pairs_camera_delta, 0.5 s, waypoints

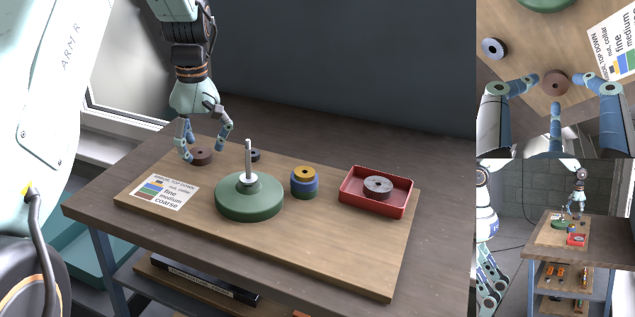R -79 -26 848, 3 83 55, -100 4 -1, 61, tips 0 -38 146, 34 19 146, -33 20 147. Base. Camera 494, -3 -83 -55

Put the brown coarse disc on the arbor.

position x=+0 y=+14 z=+10 rotation rx=+0.1 ry=+0.2 rz=+0.1 grip=-29 thumb thumb_x=+0 thumb_y=+9 thumb_z=+0 index index_x=-8 index_y=-4 index_z=+1 middle middle_x=+9 middle_y=-5 middle_z=+0 | base forward=+0 left=+0 turn_left=+0.0
